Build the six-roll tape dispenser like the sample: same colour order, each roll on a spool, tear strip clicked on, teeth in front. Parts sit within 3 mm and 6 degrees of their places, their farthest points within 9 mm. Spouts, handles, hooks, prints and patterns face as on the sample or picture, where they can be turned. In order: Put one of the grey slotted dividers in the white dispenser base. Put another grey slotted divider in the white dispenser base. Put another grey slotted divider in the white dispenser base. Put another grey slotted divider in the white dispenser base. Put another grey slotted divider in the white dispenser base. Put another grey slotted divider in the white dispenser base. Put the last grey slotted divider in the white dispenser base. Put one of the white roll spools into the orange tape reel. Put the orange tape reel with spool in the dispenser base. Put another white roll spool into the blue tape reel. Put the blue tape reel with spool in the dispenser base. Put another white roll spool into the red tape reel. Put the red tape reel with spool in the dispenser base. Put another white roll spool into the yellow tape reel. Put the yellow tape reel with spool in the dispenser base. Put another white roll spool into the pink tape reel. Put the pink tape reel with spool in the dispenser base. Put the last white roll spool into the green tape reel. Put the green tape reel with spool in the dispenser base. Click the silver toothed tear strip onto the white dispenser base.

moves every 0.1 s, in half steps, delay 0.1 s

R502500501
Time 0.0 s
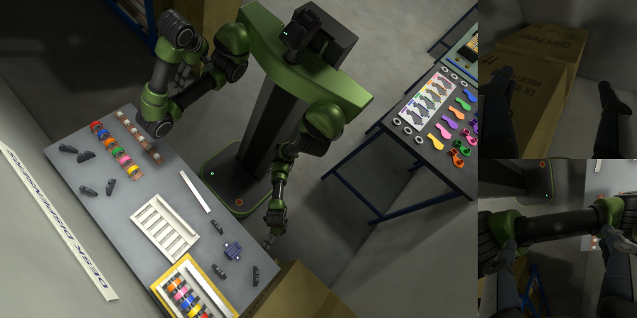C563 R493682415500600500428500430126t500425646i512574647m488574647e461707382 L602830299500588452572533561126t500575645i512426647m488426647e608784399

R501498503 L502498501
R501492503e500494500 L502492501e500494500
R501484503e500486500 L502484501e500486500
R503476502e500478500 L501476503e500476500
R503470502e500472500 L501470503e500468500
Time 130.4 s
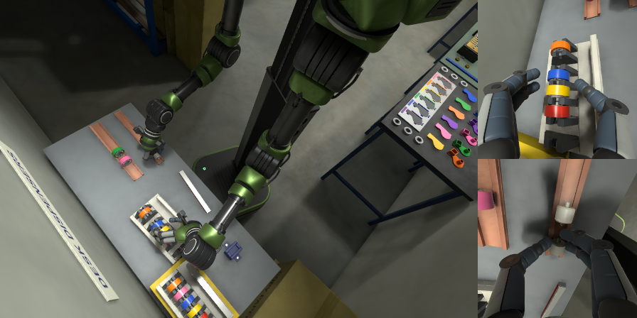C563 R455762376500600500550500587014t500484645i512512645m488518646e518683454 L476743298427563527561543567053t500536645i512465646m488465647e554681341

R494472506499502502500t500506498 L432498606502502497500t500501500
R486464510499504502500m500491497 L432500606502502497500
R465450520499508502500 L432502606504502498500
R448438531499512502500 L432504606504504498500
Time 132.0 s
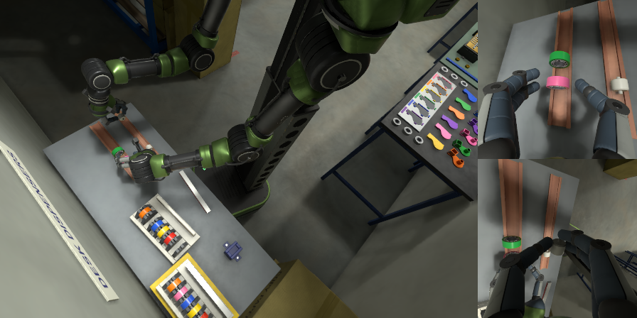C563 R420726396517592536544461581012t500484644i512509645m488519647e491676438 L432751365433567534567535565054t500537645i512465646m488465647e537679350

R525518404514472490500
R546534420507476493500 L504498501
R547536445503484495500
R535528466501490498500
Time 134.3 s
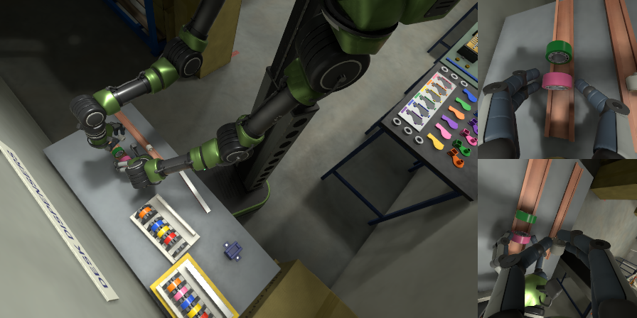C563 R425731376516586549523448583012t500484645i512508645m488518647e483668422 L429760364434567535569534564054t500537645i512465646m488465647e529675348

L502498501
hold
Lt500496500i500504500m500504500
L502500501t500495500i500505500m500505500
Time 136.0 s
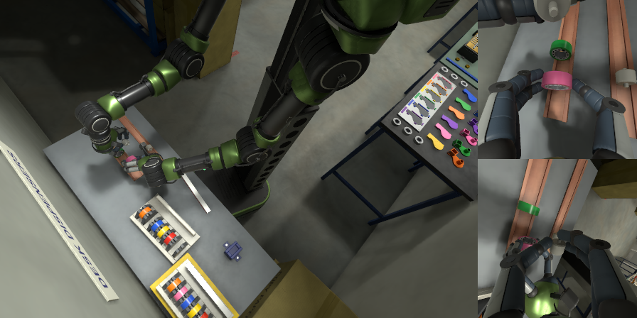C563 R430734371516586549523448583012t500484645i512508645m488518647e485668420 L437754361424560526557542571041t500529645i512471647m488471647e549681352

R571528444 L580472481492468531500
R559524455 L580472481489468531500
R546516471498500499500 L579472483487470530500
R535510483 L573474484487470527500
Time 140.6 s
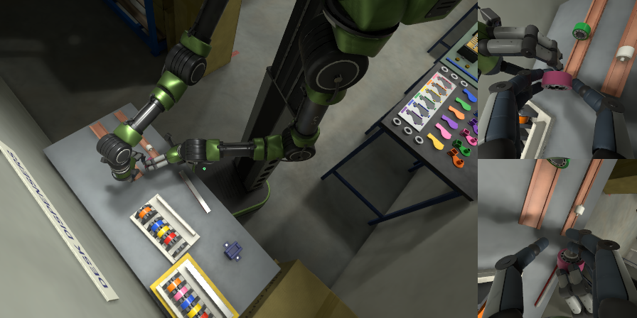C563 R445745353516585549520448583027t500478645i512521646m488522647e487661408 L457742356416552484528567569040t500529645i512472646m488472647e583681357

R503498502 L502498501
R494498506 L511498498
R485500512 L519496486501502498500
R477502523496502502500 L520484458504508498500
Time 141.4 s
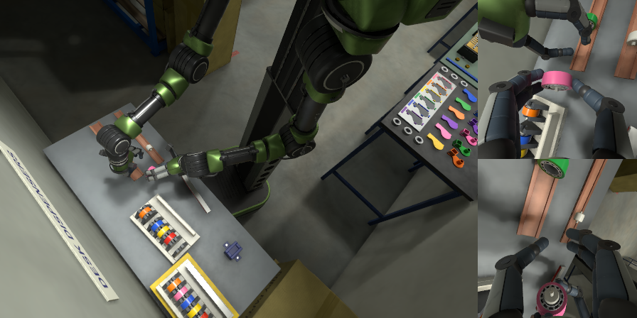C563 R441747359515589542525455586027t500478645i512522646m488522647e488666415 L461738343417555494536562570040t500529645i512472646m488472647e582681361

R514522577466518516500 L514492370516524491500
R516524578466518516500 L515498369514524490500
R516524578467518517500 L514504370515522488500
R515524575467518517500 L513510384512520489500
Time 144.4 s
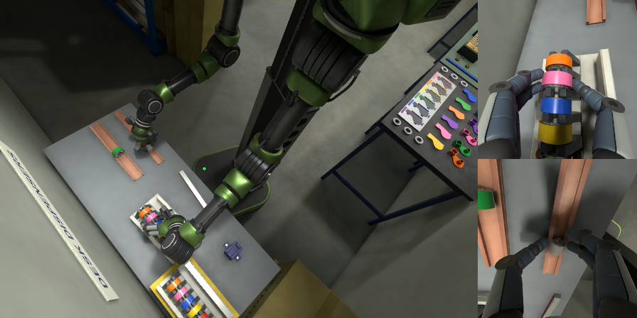C563 R446762385500600501549499587027t500478645i512522646m488522647e518683455 L464752304431565532564533570040t500529645i512472646m488472647e545678334

hold
hold
L502498501
Rt500503500i500496500m500496500 Lt500489498i500510498m500510498
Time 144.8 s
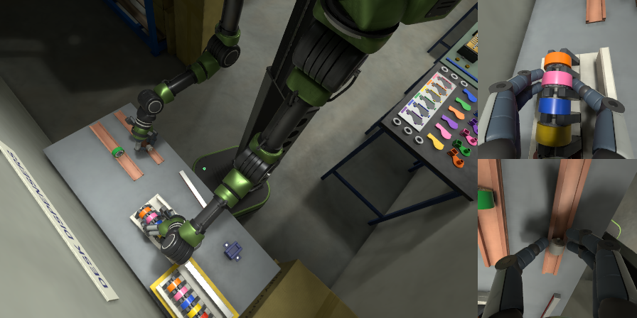C563 R446762386500600500549500587027t500478645i512522646m488522647e518683455 L464753304432566532564532570040t500529645i512472646m488472647e545678334

R501500503t500504500i500495500m500495500 Lt500496499i500503499m500503499
Rt500504500m500495500 L502494501t500501500i500499500m500499500
Rt500504500i500495500m500495500 L505482503498500503500t500502500i500498500m500498500
R502500501t500499500i500499500m500499500 L508470506494500506500t500503500i500497500m500497500
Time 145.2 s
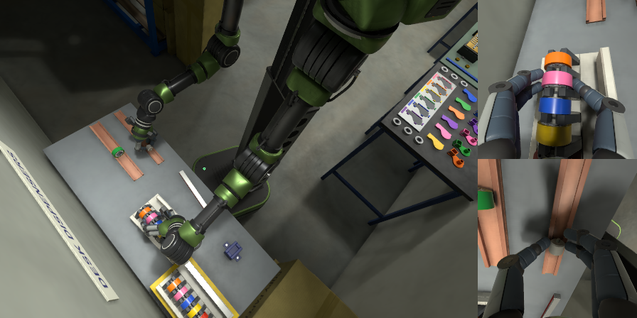C563 R446762386500600500549499587020t500481645i512518646m488518647e518683455 L464753304432566532564532570042t500530645i512471647m488471647e545678334

Rt500503499i500498499m500497499 L511458512488500511500t500504500i500496500m500496500
Rt500506498i500497499m500495498 L504448522484500513500t500505500i500495500m500495500
Rt500508497i500495498m500493497 L483454551488502511500
R501498503 L460466579495502504500
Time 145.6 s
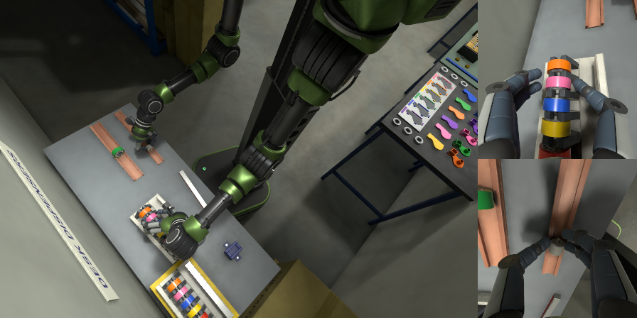C563 R446762386500600501549499587017t500482645i512515646m488517647e518683455 L466747305428564528562540568050t500534645i512467647m488467647e550680340

R501490503t500507498i500497499m500492498 L441484600500502500500
R499480504 L431494610502502497500
R493472510500504500500m500491497 L429500614504504498500
R483468522500506500500i500499500m500490497 L431502615504504498500
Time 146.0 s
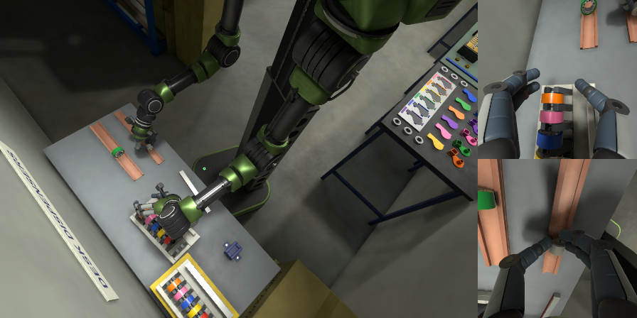C563 R446761386500600501549499587013t500484644i512511645m488518647e518683455 L457743320428564527562542566054t500536645i512465647m488465647e552681346

R464462543502512497500m500489496 L431506615504504498500
R443456563507514493500 L431506615504502498500
R425450577512516489500 L431508615504502498500
R414448582519512486500 L431512615505504496500
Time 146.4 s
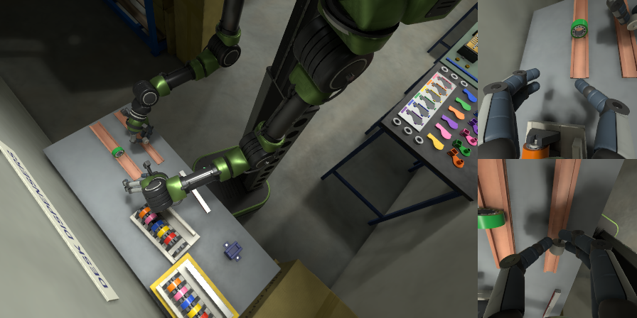C563 R440755392502600502554497584013t500484645i512510644m488518647e518683455 L444744340430565530564539566054t500536645i512465647m488465647e548681348

R407442578526506483500 L429516614
R406436569530500479500 L430518612502504497500
R408428552535492476500 L435522605502502497500
R416420533537486474500 L442526594502502497500
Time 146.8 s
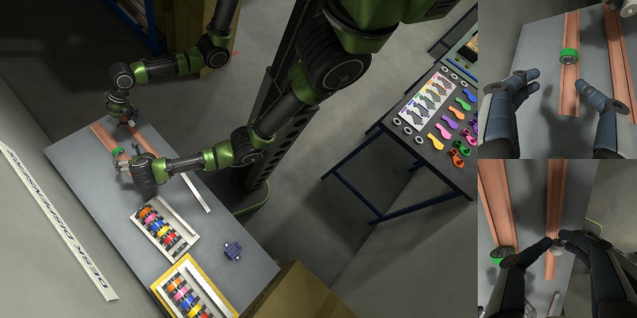C563 R425745406512598514557481580013t500484645i512510644m488518647e506681450 L432746360432566532566536565054t500536645i512465647m488465647e539679350

R428418503535480476500 L458526570504502498500
R446424473532476478500 L473520547
R473442432527470484500 L489512524
R500464402521466490500
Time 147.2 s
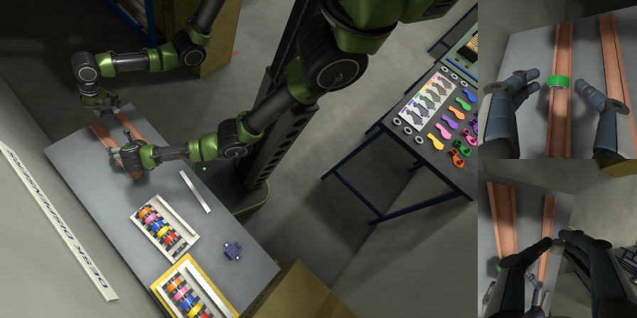C563 R411732409524590536544457579013t500484645i512510644m488518647e484674440 L423751374433566534568534565054t500536645i512465647m488465647e528675352

R527492388512468496500
R539512394504472501500
R537520419499480502500
R528516447499488502500
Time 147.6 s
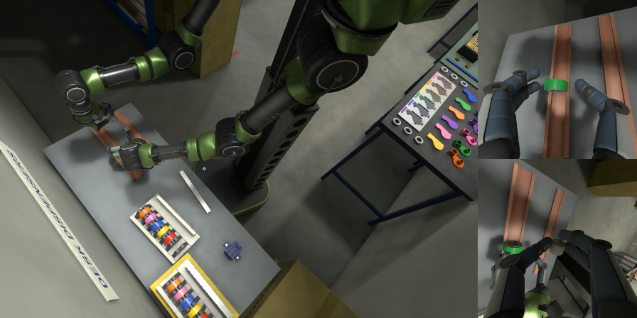C563 R413729392519585549526448581013t500484645i512510644m488518647e478667428 L422752375433566534568534565054t500536645i512465647m488465647e527675352

R515508474497494501500
hold
hold
hold
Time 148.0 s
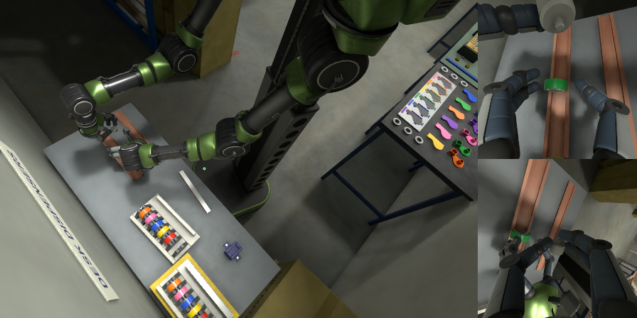C563 R416731385516585549522448583013t500484645i512510644m488518647e479667425 L422752375433566534568534565054t500536645i512465647m488465647e527675352

hold
L498508499
L495518497
L492528494
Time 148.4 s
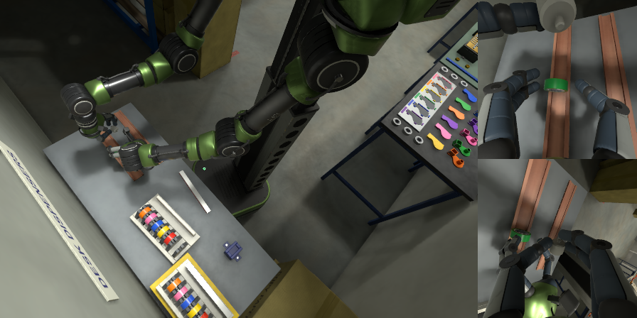C563 R416731385516586549522449583013t500484645i512510644m488518647e479667425 L422753375433566534568534565054t500536645i512465647m488465647e527675352

L491534492
L491532492
L494528494
R503498499 L499516497498502499500
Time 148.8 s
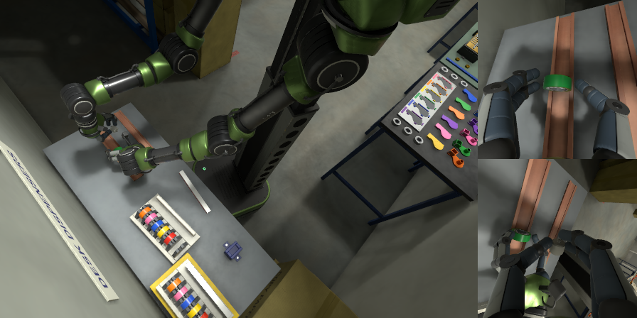C563 R416731385516586549522449583013t500484645i512510644m488518647e479667425 L420759374433566535568534565054t500536645i512465647m488465647e520672351

L501506498
hold
hold
hold
L502498501t500495500i500505500m500505500
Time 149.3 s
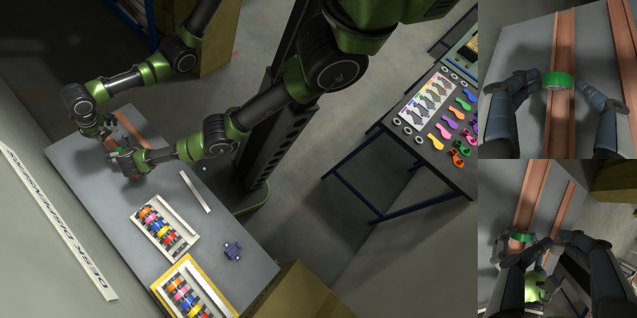C563 R416731385516586549522449583013t500484645i512510644m488518647e479667425 L420760373434567535568534565054t500536645i512465647m488465647e517670351

L502500501
Li500505500m500505500
Lt500495500i500505500m500505500
Li500505500m500505500
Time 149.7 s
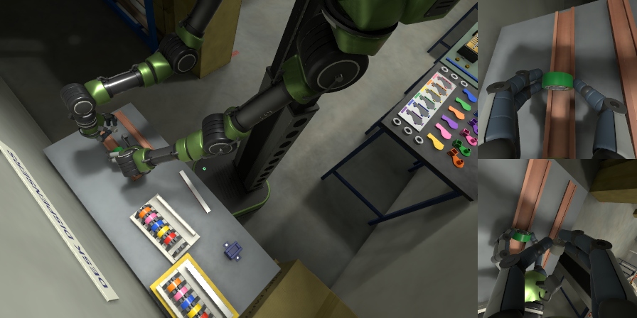C563 R416731385516586549522449583013t500484645i512510644m488518647e479667425 L420760373434567535568534564045t500532645i512470647m488470647e516669351

L504496501t500501500i500505500m500505500
L504488501t500498500i500502500m500502500
R504500501 L506478499500498500500t500494499i500503499m500503499
R511502495 L520472492500494507500t500489498i500504499m500505499
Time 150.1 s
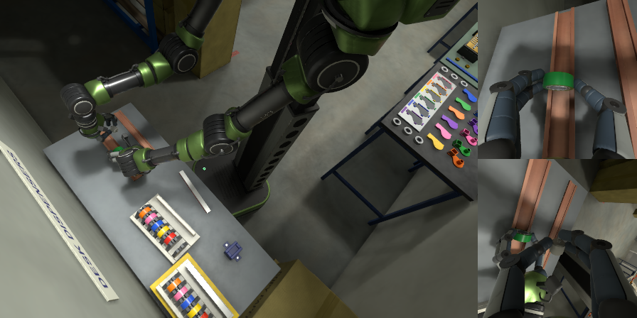C563 R416731385516586549522449583013t500484645i512510644m488518647e479667425 L420760373434567535568534565043t500532646i512472647m488472647e517670351

R520504484 L542472484498488513500i500505498m500506498
R539508466 L573474474496480521500t500490498i500508498m500508498
R558512449 L592472463494474527500t500491498
R576518433 L605470457494468530500
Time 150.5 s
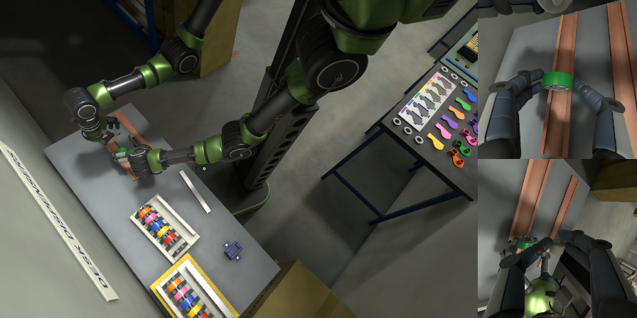C563 R420733381516586549522449583013t500484645i512510644m488518647e481667424 L427755370427562528560540569041t500530645i512472646m488472647e533677352

R586522425 L606470456493468532500
R588524422 L605470457491468532500
R586524425 L604472456488468533500
R575522437 L603474458487468530500
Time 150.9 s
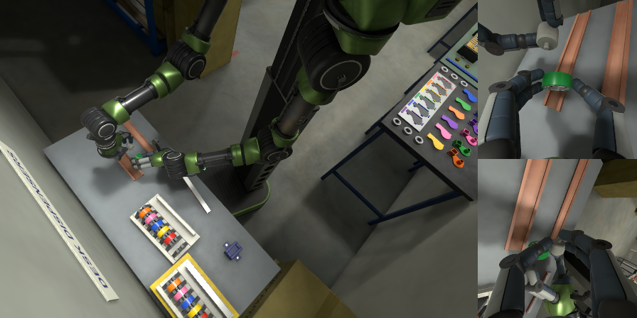C563 R434736368516585549522448583013t500484645i512510644m488518647e486668419 L445750362413548510538553576041t500530645i512472646m488472647e563683356

R564518451 L596474461487468527500
R548512467 L565474474487474523500
R537508481t500505499m500488496 L532476488489482517500
R520506492 L499480502493490510500
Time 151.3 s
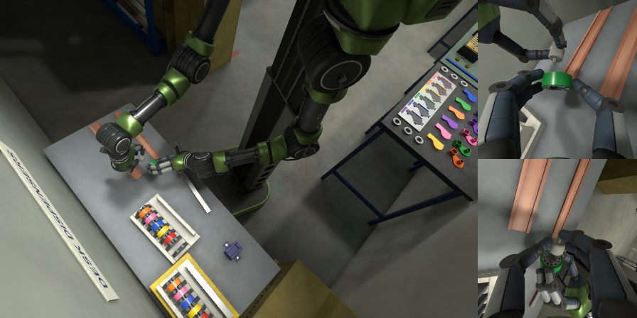C563 R445739359516586549522448583013t500484645i512510644m488518647e490667415 L459745355406534491516562576041t500530645i512472646m488472647e586680359

R509504497 L482486509
L482492509
hold
hold
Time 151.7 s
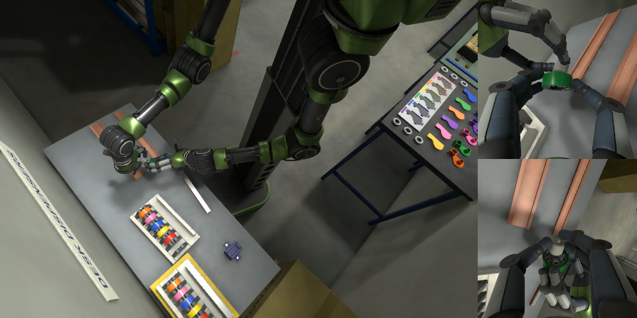C563 R446740358516586549522448583013t500483645i512510644m488517647e491667415 L457743356406531488511564576041t500530645i512472646m488472647e587680358

hold
hold
hold
R501498503
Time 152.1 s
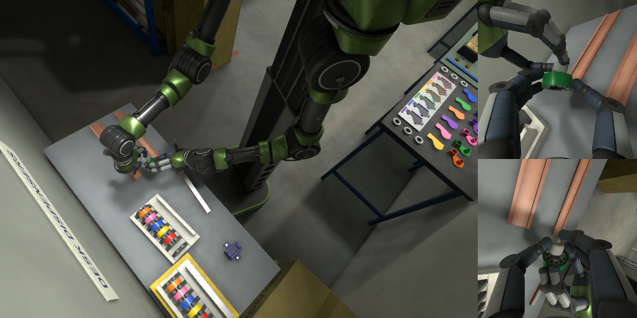C563 R447740358516586549522449583013t500483645i512510644m488517647e491667415 L457743356406531488511564576041t500530645i512472646m488472647e587680358

hold
hold
hold
R504498501499498497500 L502498501499500497500
R508498498499496494500
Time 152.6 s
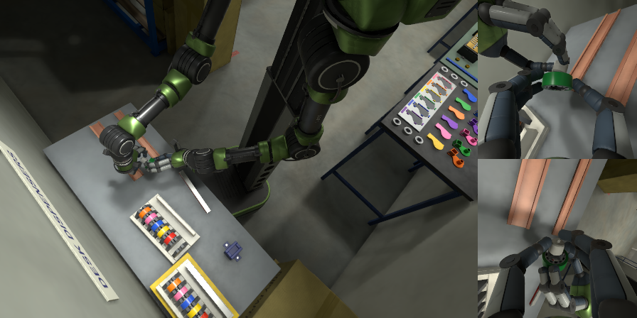C563 R447740358516586549522449583013t500483645i512510644m488517647e491667415 L457743356406531488511564576041t500530645i512472646m488472647e587680358

R511498498 L502498501499500497500
R512500496t500507498i500499500
R512500496500498500500 L502498501498500499500
R512500496
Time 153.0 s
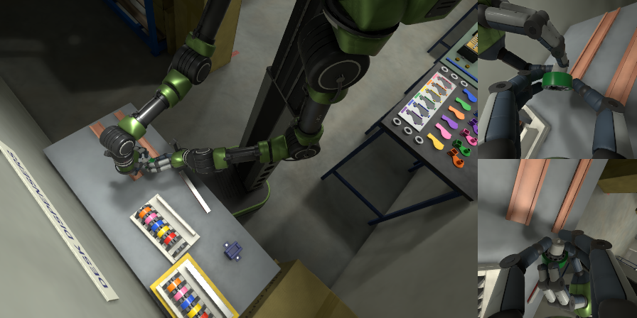C563 R448740357517585549519448583013t500483645i512510644m488517647e491667414 L457743356406533488513564576041t500530645i512472646m488472647e587680358

R514500497
R512502496
hold
R504500501
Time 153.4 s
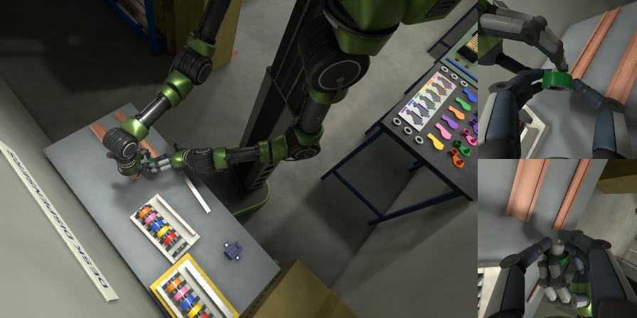C563 R450741356517585549519448583013t500483645i512509644m488517647e492667414 L457743356406533488513565575041t500530645i512472646m488472647e587680358

hold
hold
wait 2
Rt500504499m500495498 Lt500486497i500510498m500511498
R503496502t500501500m500499500 L501496503t500484496i500512498m500513497
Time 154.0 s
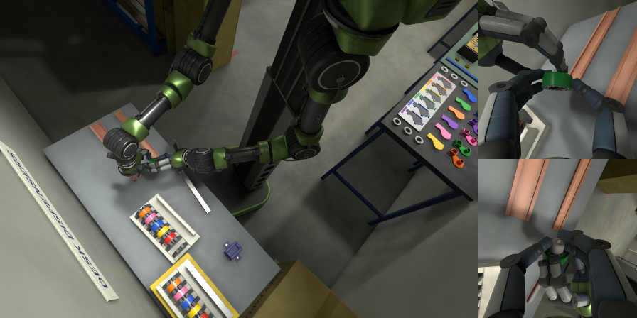C563 R450741356517585549519448583013t500483645i512509644m488517647e492667414 L457743356406533488513565575041t500530645i512472646m488472647e587680358

Rt500498500i500502500m500501500 Li500512497
Rt500497500i500503500m500503500
Rt500496500i500505501m500504500
R501498503t500496500i500508501m500505500
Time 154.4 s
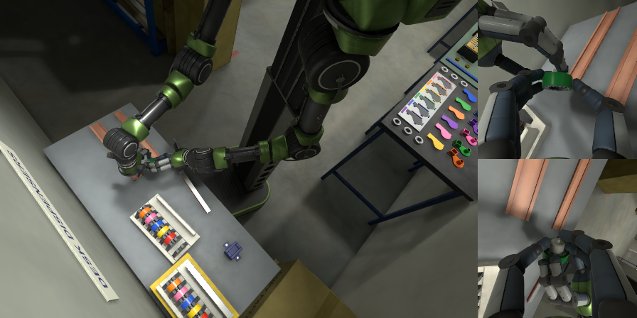C563 R450740356517585549519448583017t500481646i512511644m488519647e492667414 L457742356406533488513565575040t500530645i512472647m488472647e587680358

R494498506t500496500i500508502 L502498501499500497500
R486496507t500496499i500507501 L501498503499500494500
R478498507t500499500m500500499 L501498503495500489500
R473502504m500499500 L499496504494500484500
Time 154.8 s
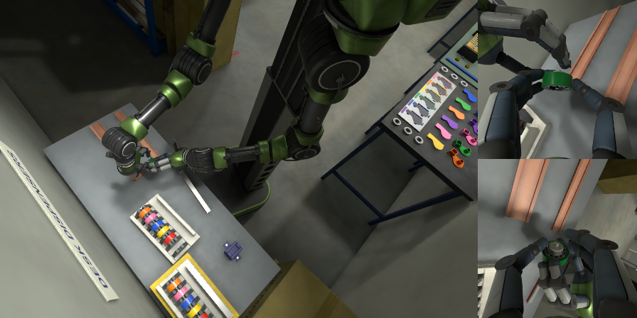C563 R449740357517585549519448583028t500476645i512519646m488523647e491667414 L457742356407535487514565575040t500530645i512472647m488472647e587680358

R473512494m500499500 L499496502492500480500
R476520486t500501500i500501500 L499496502492500480500
R486520481 L500496500492500480500
R497516483 L499496502492500483500
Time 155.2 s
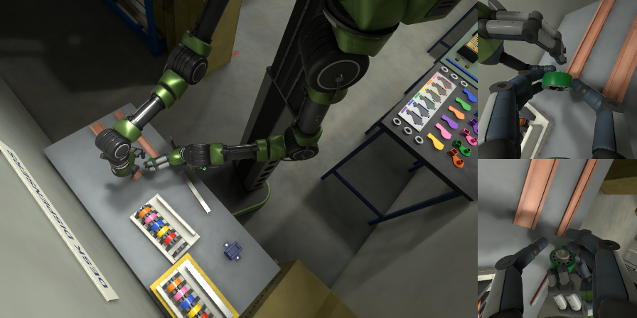C563 R444743356517585549519448583027t500477646i512521646m488522647e488664411 L457742356412544486521566572040t500530645i512472647m488472647e585680357

R508510488 L502496501494500484500
R512504493 L502498501494500487500
R514502497
R512500501 L501498503496500495500
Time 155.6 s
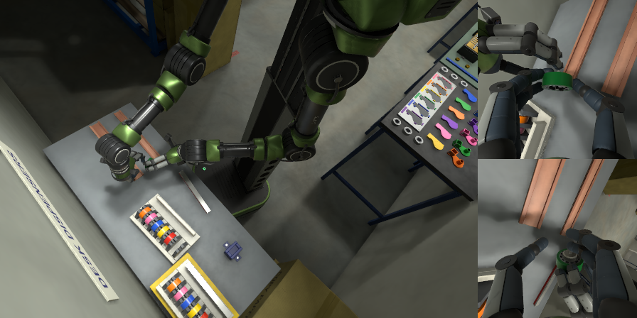C563 R445744353517585549519448583027t500477646i512521646m488522647e486661408 L457742355416552484528566569040t500530645i512472647m488472647e583681357

R507500500
R502500501 L502498501
R492500504 L511498495
R482500509 L523498484503502499500
